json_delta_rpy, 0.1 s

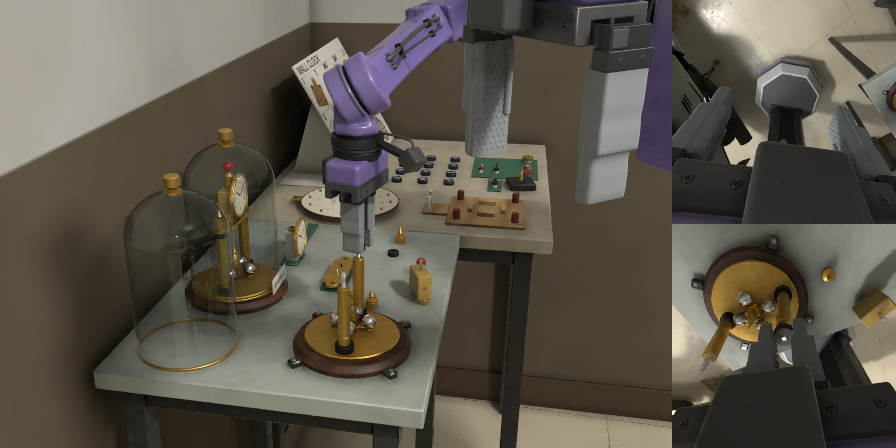R 392 -381 140, 0 0 -100, -81 -59 0, 18. L 531 125 414, 0 0 -100, 0 -100 0, 94. Base. Camera 836 473 551, -40 -84 -37, -90 44 -2

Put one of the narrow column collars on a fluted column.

{"right": {"position": {"x": -0.2, "y": 0.1, "z": -2.0}, "grip": 0.29}}
